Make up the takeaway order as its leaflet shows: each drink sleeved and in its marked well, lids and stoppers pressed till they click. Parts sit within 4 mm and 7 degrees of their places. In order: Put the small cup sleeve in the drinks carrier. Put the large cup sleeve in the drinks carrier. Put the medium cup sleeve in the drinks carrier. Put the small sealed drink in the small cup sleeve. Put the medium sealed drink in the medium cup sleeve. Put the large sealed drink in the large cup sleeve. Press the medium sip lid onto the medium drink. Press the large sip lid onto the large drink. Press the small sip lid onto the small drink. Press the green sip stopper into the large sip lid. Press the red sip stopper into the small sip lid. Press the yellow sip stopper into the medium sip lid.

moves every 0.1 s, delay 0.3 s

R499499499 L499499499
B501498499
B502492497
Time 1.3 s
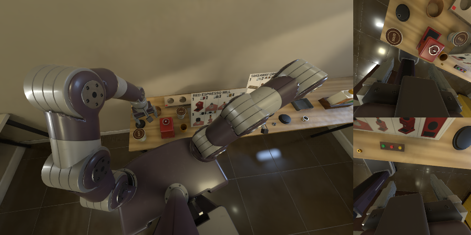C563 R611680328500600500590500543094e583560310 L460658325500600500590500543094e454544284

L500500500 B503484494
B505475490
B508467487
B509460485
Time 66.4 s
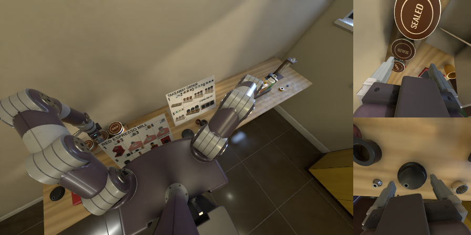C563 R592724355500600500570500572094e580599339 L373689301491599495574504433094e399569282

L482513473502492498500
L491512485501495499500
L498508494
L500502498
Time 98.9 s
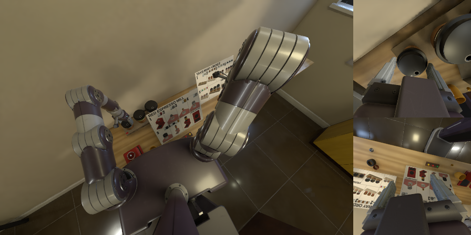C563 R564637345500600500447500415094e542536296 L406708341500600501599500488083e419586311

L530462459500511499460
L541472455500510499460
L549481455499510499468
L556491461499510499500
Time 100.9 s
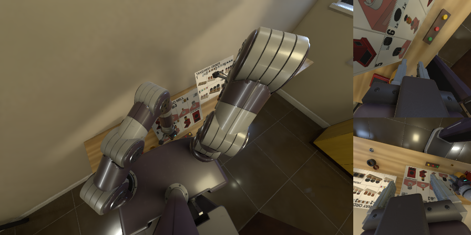C563 R564638345500600500447500415094e542536296 L493704313501600501580499441030e487578304

L519511505501502501500
L524518505500503500500
L531529508500504500500
L528532507500504500500
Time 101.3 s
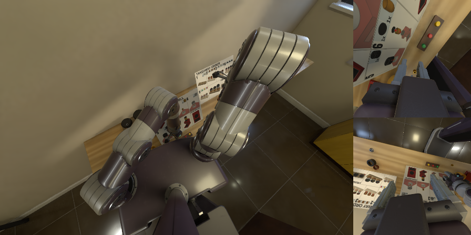C563 R564638345500600500447500415094e541536296 L501709316500600500578500438030e493584303

L516526504501503500500
L506516501
hold
hold
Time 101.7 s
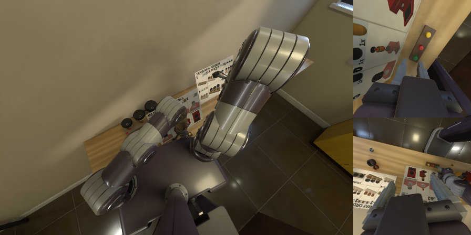C563 R564638345500600500447500415094e541536296 L512720319499600499575500434030e499597302

hold
L499500499
L498502495
L497506490
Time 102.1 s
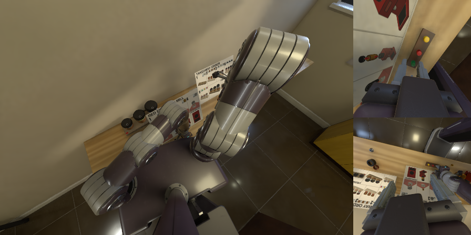C563 R564637345500600500447500415094e541536296 L513723319500600500575501433030e499599302

L498510491
L499513495
L499513498
L499511499500500499500
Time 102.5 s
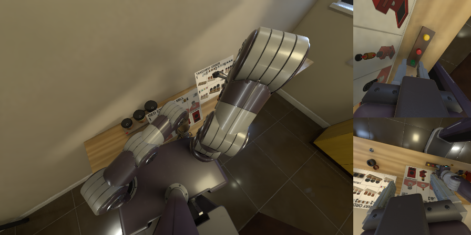C563 R564638345500600500447500415094e541536296 L512725317500600500575501433030e500600302

L499507500
hold
L499500499500500500500
hold
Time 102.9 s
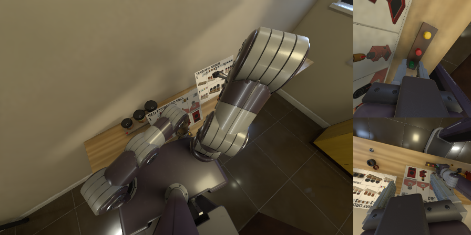C563 R564638345500600500447500415094e541536296 L512730316500600500575500433030e500605302

L500499499500500500470
hold
hold
hold
hold
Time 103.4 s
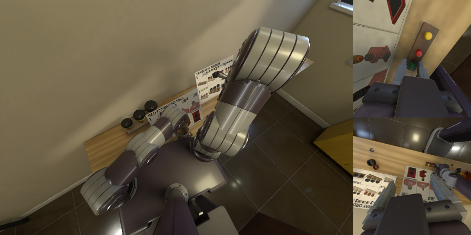C563 R564638345500600500447500415094e541536296 L512731317500600500575500433012e500605302

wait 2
L499489499
L498477500
L494462505500499499500
L489452512501497499500
L483446520501496499500
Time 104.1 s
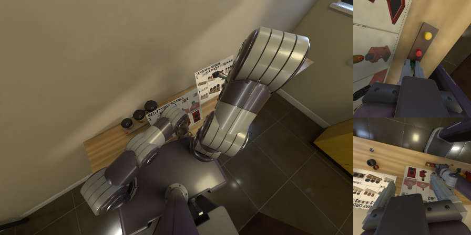C563 R564638345500600500447500415094e541536296 L512728317500600500575500433012e500601302

L478444526501496499500
L476443530500496499500
L477443531500496500500
L477443530500496500500
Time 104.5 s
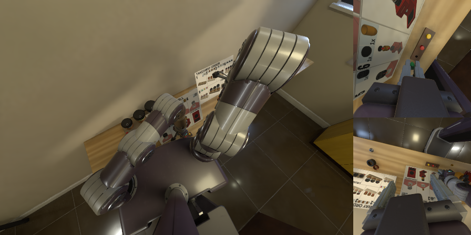C563 R564638345500600500447500415094e541536296 L507708323502600502577500436012e491581303

L476443530501496501500
L474445531501495501500
L471447533500495501500
L465454535499496501500
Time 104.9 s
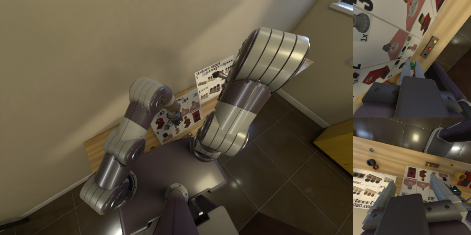C563 R564638345500600500447500415094e542536296 L498685335504600503581499441012e478565301

L459462537499496501500
L453479539500496501500
L450497539500496501500
L451520535500496502500
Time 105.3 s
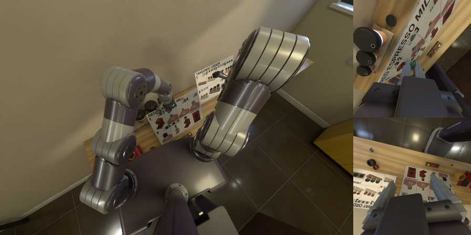C563 R564638345500600500447500415094e542536296 L485665350503600503584499446012e466558300

L456536529500496502500
L467547520500496502500
L478548513500496501500
L488539506500498501500
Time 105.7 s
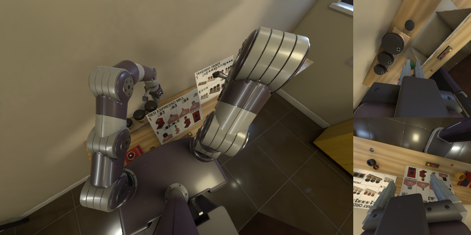C563 R564638345500600500447500415094e542536296 L463669365502600501587499451012e456569309

L494526501500499501500
L498513499
hold
hold
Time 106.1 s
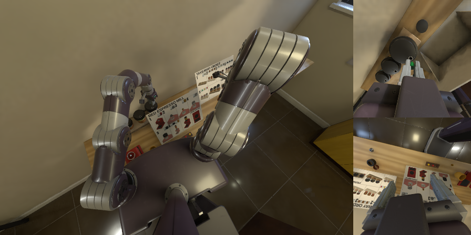C563 R564638345500600500447500415094e542536296 L457684369501600500589499454012e454582315

hold
hold
hold
L499499498
hold
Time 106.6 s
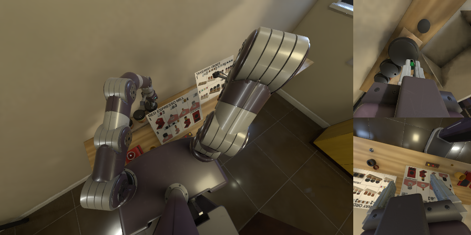C563 R564638345500600500447500415094e542536296 L457687369500600500589500455012e454583316

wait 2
L498505496
L497511494
L497514495
L499513497501499500500
L499512499
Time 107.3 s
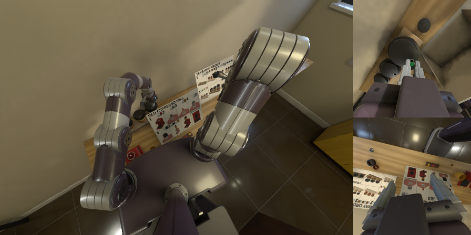C563 R564638345500600500447500415094e542536296 L456689368500600500589500455012e453584316

L500510499
L500505499
hold
L499502499
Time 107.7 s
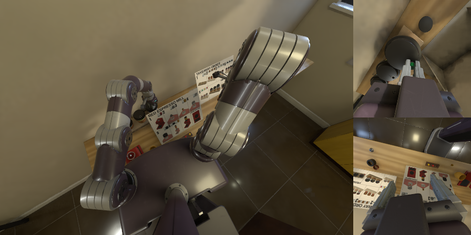C563 R564638345500600500447500415094e542536296 L456694367500600500590500455012e453587317

hold
hold
L499501499
L499499499500500500518
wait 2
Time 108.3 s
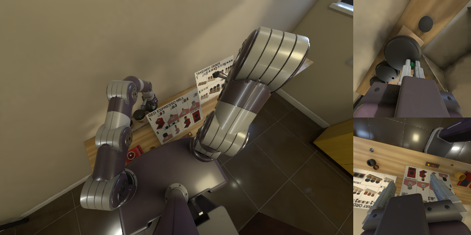C563 R564638345500600500447500415094e542536296 L456694368500600500590500455012e453587318

hold
L500498498
hold
L500497499
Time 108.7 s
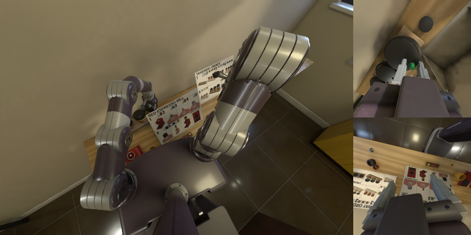C563 R564638345500600500447500415094e542536296 L456694367500600500590500455030e453587317

L499489499
L500478498
L502463495500500499500
L507451491499500498500
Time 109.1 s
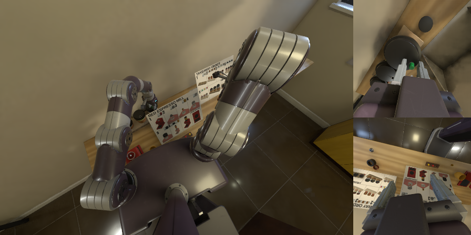C563 R564638345500600500447500415094e542536296 L456693367500600500590500455030e453586317

L516446483
L525448474499500498500
L536459466
L544473460498501498500
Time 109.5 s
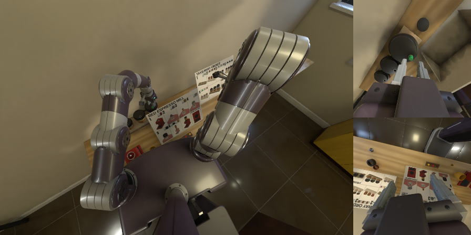C563 R564638345500600500447500415094e542536296 L460674364502600500590499455030e455571311

L549494459
L549513461
L547530465499500499500
L544539469
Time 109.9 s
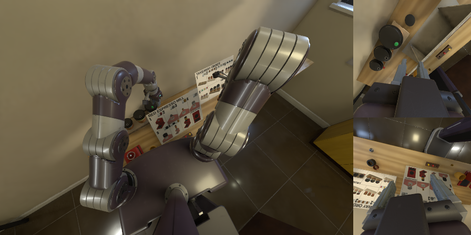C563 R564638345500600500447500415094e542536296 L474663352504600500589497455030e463557301

L540547473
L538550475
L536552476
L536553477500500500500
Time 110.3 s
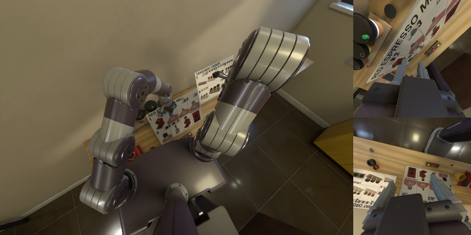C563 R564638345500600500447500415094e542536296 L493676339503600499589496455030e476564301

L535553477501500500500
L533554477501500501500
L529552479502500501500
L522548482
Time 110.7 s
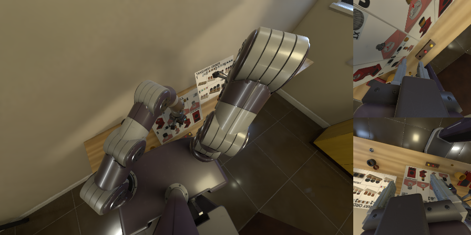C563 R564638345500600500447500415094e541536296 L509697330502600498589497455030e491580303

L513537488501500500500
L506525495
L502512499
L500504499
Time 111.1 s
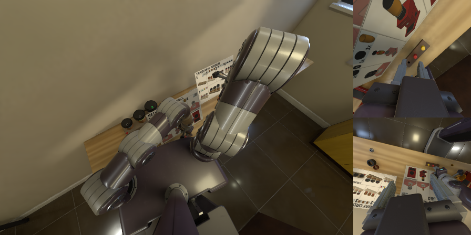C563 R564638345500600500447500415094e541536296 L519718323500600499589500455030e500598301

hold
hold
L499506498
L499513498
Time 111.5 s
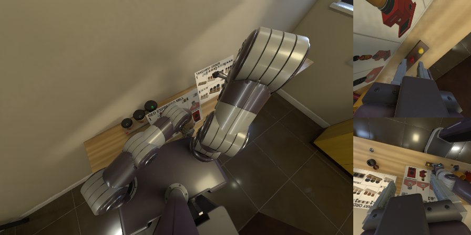C563 R564638345500600500447500415094e541536296 L520723322500600500589500455030e501601300

L499518498
L500517500
L500510500
L499503499
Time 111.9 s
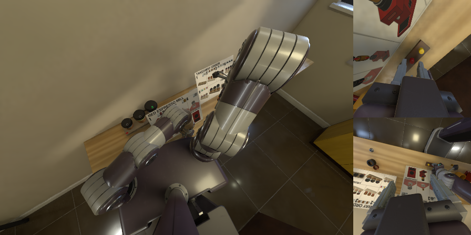C563 R564637345500600500447500415094e541536296 L520727322500600500589500455030e501606301

hold
hold
hold
L500499500500500500470
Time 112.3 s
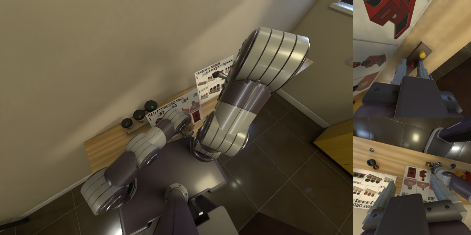C563 R564638345500600500447500415094e541536296 L520731322500600500589500455030e501609301

hold
L499500499
hold
hold
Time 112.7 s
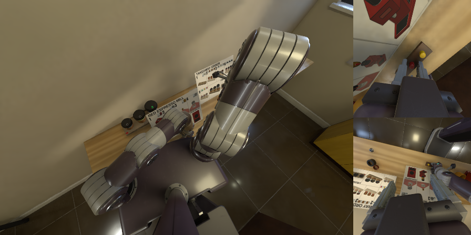C563 R564638345500600500447500415094e541536296 L520731322500600500589500455013e501609301

hold
L499489499
L497478499
L488465500499500501500
L475456501498500502500
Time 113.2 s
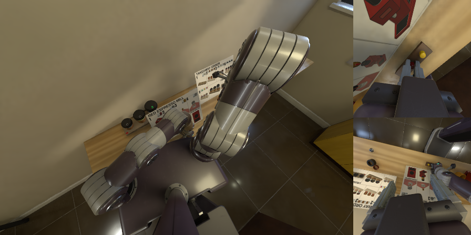C563 R564638345500600500447500415094e541536296 L520730322500600500589500455012e501607301

L462452502497500502500
L453454501496500502500
L447458499496500502500
L445460497497500502500
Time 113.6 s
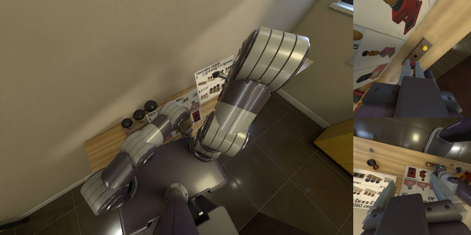C563 R564638345500600500447500415094e541536296 L513715322499600499589500455012e495590302

L443463495497500502500
L441465493
L439468493498500502500
L438472494
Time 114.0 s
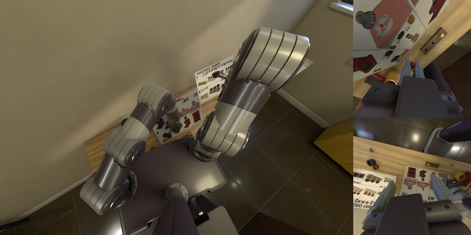C563 R564638345500600500447500415094e542536296 L492697321498600495589499455012e480572303

L436476497
L434481500
L433488505
L433494509501500501500
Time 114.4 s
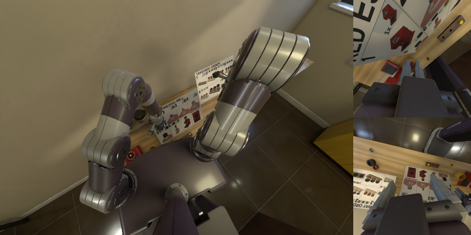C563 R564638345500600500447500415094e542536296 L468685319498600493589498455012e461559301

L434501516502500501500
L436509522503500501500
L440517527503500501500
L446524531503500500500
